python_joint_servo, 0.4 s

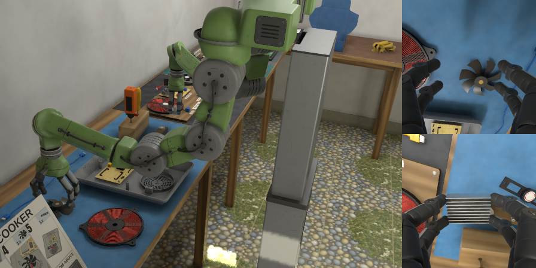R joints 39 10 51 38 138 123 -10, 474 -518 103, 1 0 -100, -31 95 -1, 58, tips 18 -38 147, 18 36 147, -18 36 147, -18 -38 146. L joints 6 6 43 56 133 131 -45, 558 241 95, 2 -1 -100, 99 14 1, 81, tips 19 48 147, 18 -49 147, -18 -49 147, -18 49 147. Torso joints 768. Base. Camera -193 1188 925, 27 -85 -46, -94 -33 6
right.servo_j([0.686, 0.181, 0.894, 0.664, 2.401, 2.144, -0.167])
right.gripper.move(0.058)
right.move_thumb(0.018, -0.038, 0.147)
right.move_index(0.018, 0.036, 0.147)
right.move_middle(-0.018, 0.036, 0.147)
right.move_ring(-0.018, -0.038, 0.146)
left.servo_j([0.101, 0.110, 0.742, 0.979, 2.325, 2.285, -0.786])
left.gripper.move(0.081)
left.move_thumb(0.019, 0.048, 0.147)
left.move_index(0.018, -0.049, 0.147)
left.move_middle(-0.018, -0.049, 0.147)
left.move_ring(-0.018, 0.049, 0.147)
torso.move(0.768)
base.move(0.000, 0.000, 0.000)

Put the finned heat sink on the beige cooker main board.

right.servo_j([0.542, -0.298, 1.172, 0.930, 2.329, 2.253, -0.366])
right.gripper.move(0.044)
right.move_thumb(0.018, -0.020, 0.143)
right.move_index(0.018, 0.011, 0.140)
right.move_middle(-0.018, 0.010, 0.140)
right.move_ring(-0.018, -0.012, 0.140)
left.servo_j([0.077, 0.187, 0.608, 1.052, 2.438, 2.202, -0.247])
left.gripper.move(0.056)
left.move_thumb(0.019, 0.039, 0.147)
left.move_index(0.018, -0.030, 0.147)
left.move_middle(-0.018, -0.030, 0.147)
left.move_ring(-0.018, 0.031, 0.147)
